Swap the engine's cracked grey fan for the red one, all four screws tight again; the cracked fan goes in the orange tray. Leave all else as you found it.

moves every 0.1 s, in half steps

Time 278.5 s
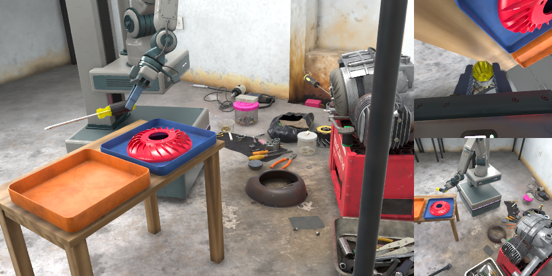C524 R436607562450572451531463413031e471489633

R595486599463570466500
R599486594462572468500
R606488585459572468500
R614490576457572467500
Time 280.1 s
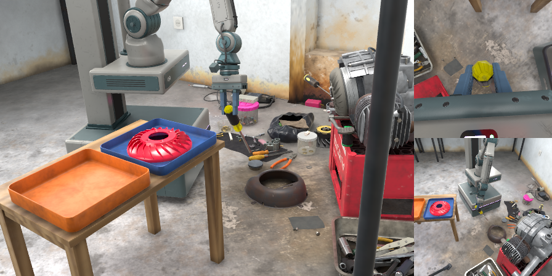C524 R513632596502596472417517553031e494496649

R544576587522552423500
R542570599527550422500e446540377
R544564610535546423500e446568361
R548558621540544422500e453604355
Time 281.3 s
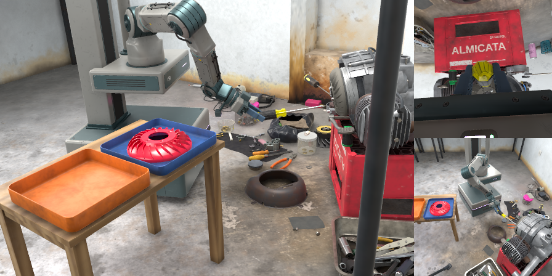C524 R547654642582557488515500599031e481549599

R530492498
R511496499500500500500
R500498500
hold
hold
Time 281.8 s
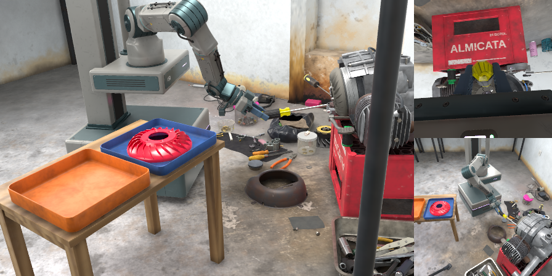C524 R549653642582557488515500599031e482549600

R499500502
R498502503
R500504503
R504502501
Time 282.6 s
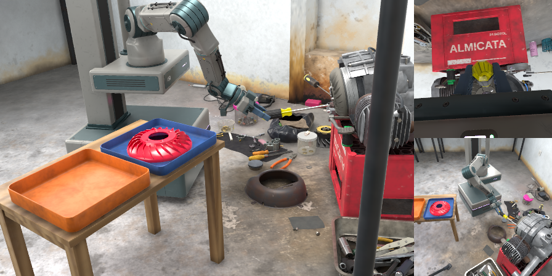C524 R551654642582557488515500599031e483549600

R510496500
R510498500
R500500500
hold
hold
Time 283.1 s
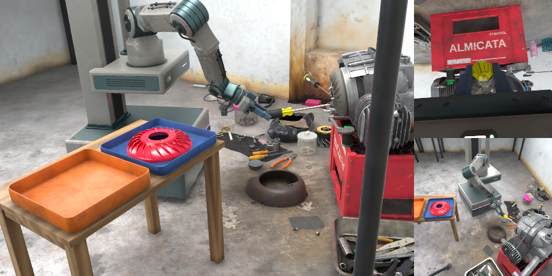C524 R551654642582557488515500599031e483549601

hold
hold
hold
R501498498497498485507
R503496500495498471500
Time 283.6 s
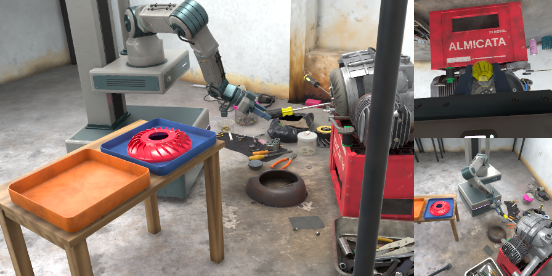C524 R552654642585552488514500599031e482551600

R504494498494498462500
R504494498495500461500
R504494498493500459500e483580492
R503492500493500459500
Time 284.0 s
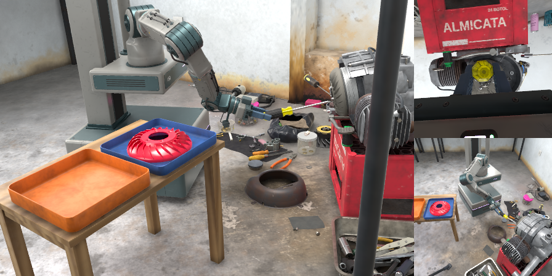C524 R552653642595528487513500599031e477566596

R503492500495500461500
R503494500495500461500
R503494500495500461500
R503494500495500461500
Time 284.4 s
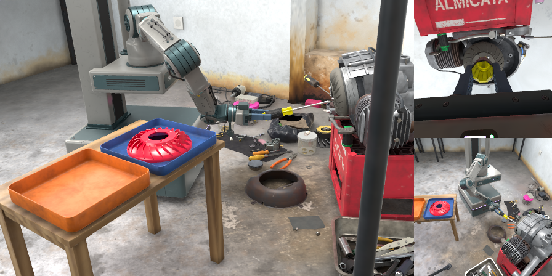C524 R552652642599502487513500599031e475580597

R503494500495500461500e501562516
R501494498494500462500
R503494500496500476500
hold
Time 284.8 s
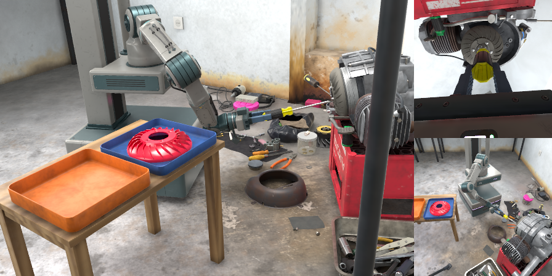C524 R552651642598482487513500599031e475591600

R502498501500500497500
hold
hold
R500492497
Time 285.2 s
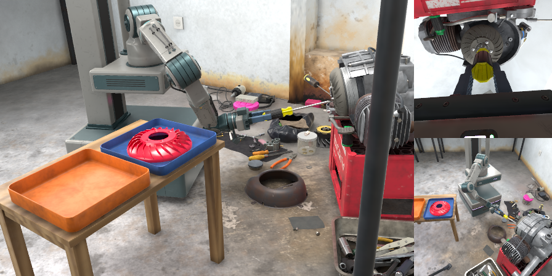C524 R552651642597482487513500599031e475591600

R498486496
R498484496
R500490497
hold
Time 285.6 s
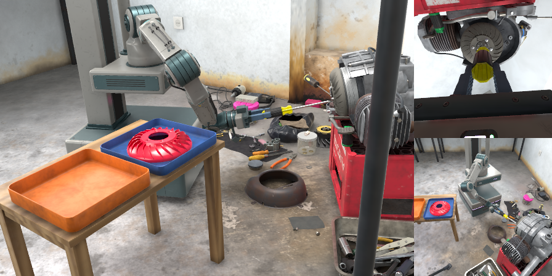C524 R552649641598482487513500599031e474589599

R501496496493504499500
R499500489458510505500
R496502482419518510500
R493506479396520513500e545476517
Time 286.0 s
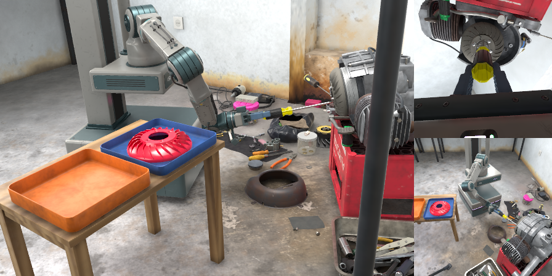C524 R551649639597482486520536591031e477587599

R492506481391520514500
R495502486391520514500e525484510
R498500493391522514500e514492505
R500500497391522514500e500500500
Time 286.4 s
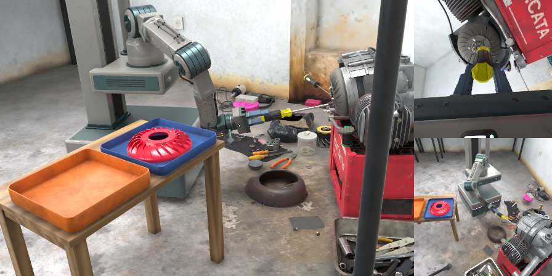C524 R550650637597481487523586546031e483583602

R500500500389520515500e492502497
R500500500392520515500e498500499
R500498500392520515500e503500502
R502498501391522514500e504496501
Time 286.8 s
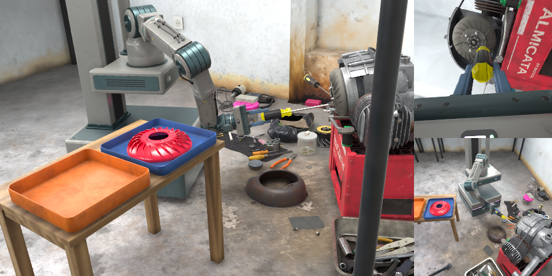C524 R550649636597482487512592462031e483583602

R500498500396520513500e503500502
R503500500433512508500
R506498499472506504500
R516496499494502501500
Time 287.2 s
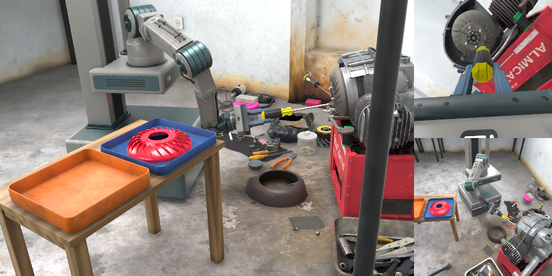C524 R551649637597481486503570429031e484583603

R522494497
R529492495
R538490494
R539490495
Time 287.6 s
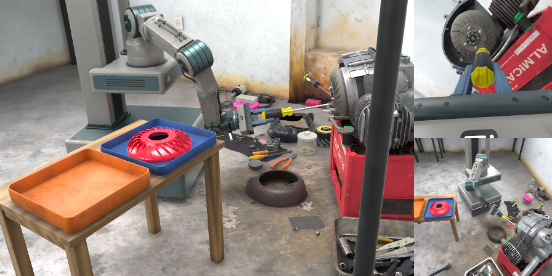C524 R554649636597481486503570428031e485582603

R538490494
R535492494
R535490494
hold
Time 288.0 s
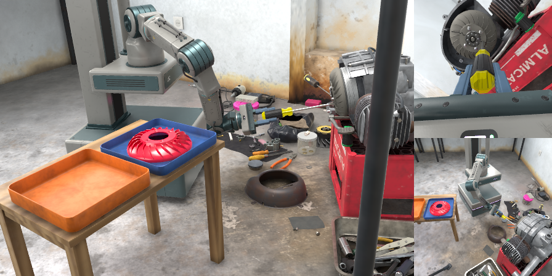C524 R557648636597481486503570429031e486582603

R531492496
hold
hold
hold
R506498499500500500490
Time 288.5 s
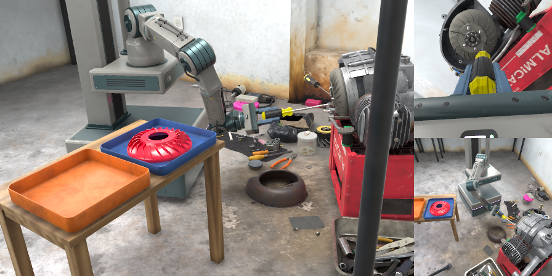C524 R559648636597481486503570429031e487581604

R497500500
R486502502
R476504504
R469506507
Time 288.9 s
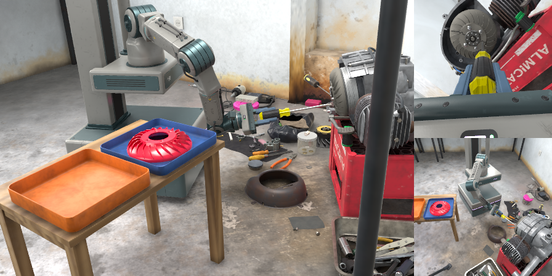C524 R556649636597482486503570428031e486582604

R468506505
R475504503
hold
R497500500
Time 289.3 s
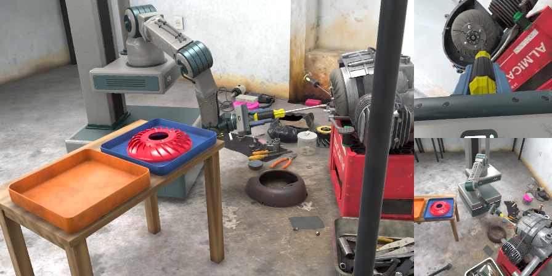C524 R551650637597482486503570429031e485583603

hold
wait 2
R504496521514496498500
R508494542529494495500
R509492550538492494500
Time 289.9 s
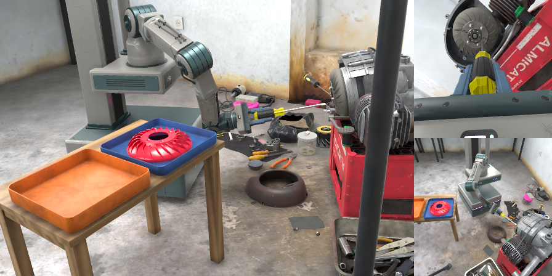C524 R552649641597482486505576435031e485584603

R508494542535492494500
R512494524522494497500
R514496508
hold
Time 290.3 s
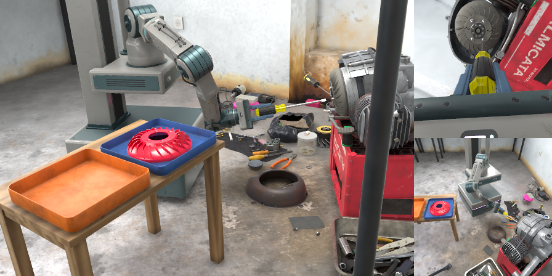C524 R554648646597482487509586449031e485587604

hold
hold
R503498500
R506498499506500499500
R510498500510500497500
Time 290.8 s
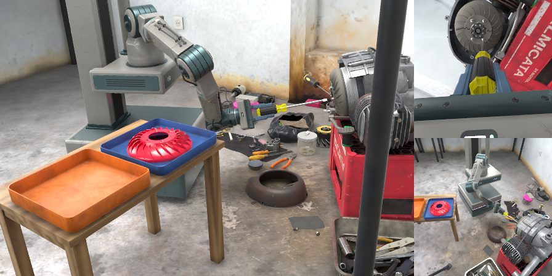C524 R555648646597482487509586450031e485586604

R510498500
R511496499503500500500
R510496497
R508498499
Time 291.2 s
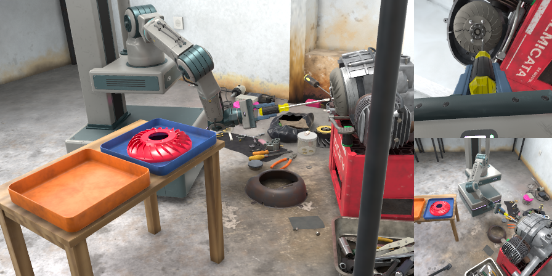C524 R557648646597482486510588453031e485586604

R507498501
R506498499
R507498498
R507498498
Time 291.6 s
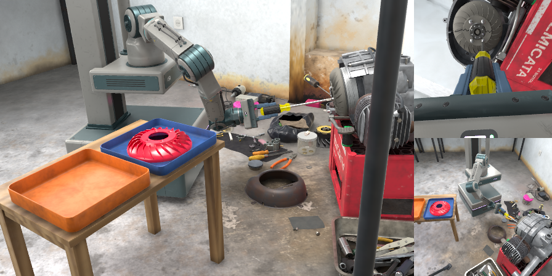C524 R558648646597482486510588453031e485586604

R500500500
R500498500
hold
hold
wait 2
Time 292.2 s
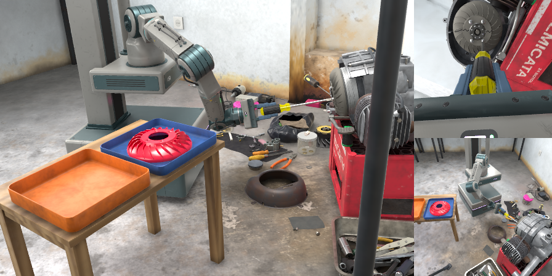C524 R558648646597482486510588453031e485586604

R498498499458508505500
R497498498421516510500
R501496498433512508500
R504498498472506504500
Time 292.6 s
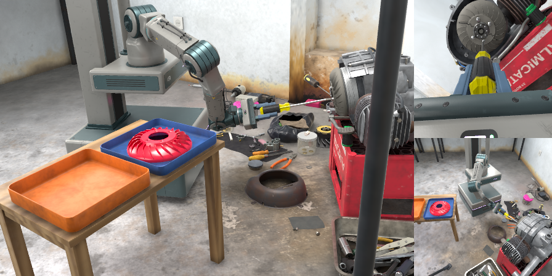C524 R558647645597481486502566425031e491583607

hold
R503502500
hold
R504504501
